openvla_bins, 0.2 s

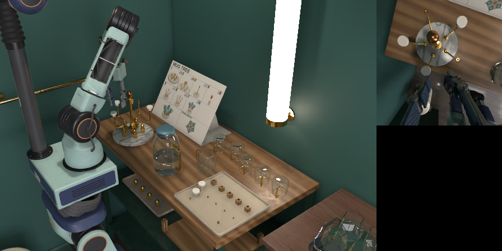R -316 -106 1899, 4 84 54, 94 15 -30, 42. Base. Camera 1894, -2 -86 -51

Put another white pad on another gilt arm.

160 130 95 132 116 124 78 128 128 128
